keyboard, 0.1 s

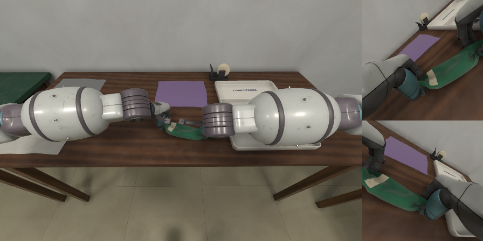R 109 500 359, -1 100 0, 28 1 96, 7, tips 22 48 150, 30 73 153, 6 77 153. L -82 502 409, -1 100 0, -29 0 -96, 10, tips 23 -46 150, 30 -76 153, 6 -77 153. Base. Head 0 49. Camera 1321, 0 75 66, 100 0 0

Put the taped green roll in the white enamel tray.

R> x7 index 0 -1 0 L> x10 thumb 0 -1 1 index 0 1 0 middle 0 3 0
